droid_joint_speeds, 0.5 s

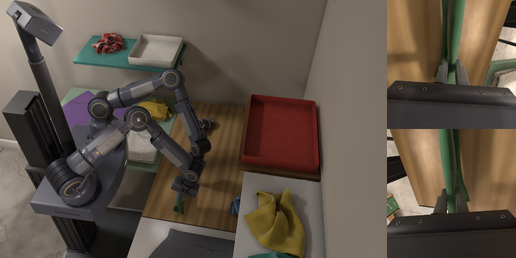R joints -48 85 -52 82 -130 -65 83, 439 -16 807, -31 1 -95, 95 -5 -31, 15. L joints 8 67 21 86 -44 61 -52, 446 115 808, -32 2 -95, -95 6 32, 14. Torso joints 569. Base. Camera 681 -927 2154, -13 70 -70, 99 16 -2

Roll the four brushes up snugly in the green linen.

[0.16, 0.09, 0.08, -0.21, -0.10, -0.46, 0.09, 0.88, 0.05, 0.18, 0.05, -0.22, 0.20, 0.46, -0.14, 0.90, -0.002, 0.000, 0.000, 0.000]
